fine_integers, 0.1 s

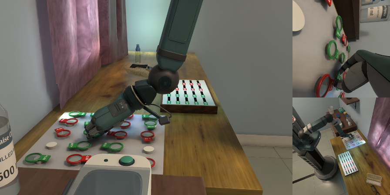R 574 371 20, 68 -11 -72, 18 98 3, 7, tips 15 31 124, 15 63 125, 7 43 71. Base. Camera 85 833 354, 54 -77 -33, -82 -58 0
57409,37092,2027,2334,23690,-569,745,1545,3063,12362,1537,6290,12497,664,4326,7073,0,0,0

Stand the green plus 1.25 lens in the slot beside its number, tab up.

57447,36972,3209,2340,23692,-568,0,1637,4051,12100,1649,5442,12259,654,4329,6834,-1,0,0
